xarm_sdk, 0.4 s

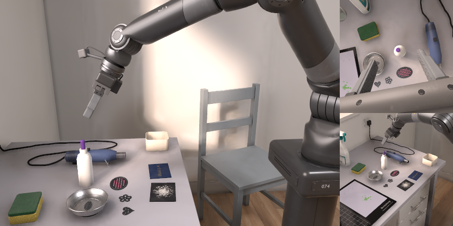R 14 -719 984, 1 -50 -87, -100 -3 0, 80. Camera 850 -554 1228, -95 7 -30, 8 100 0
arm.set_servo_cartesian([13.8, -718.8, 984.4, -180.0, -29.9, -88.4])
arm.set_gripper_position(620)

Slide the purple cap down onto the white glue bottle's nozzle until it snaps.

finish()
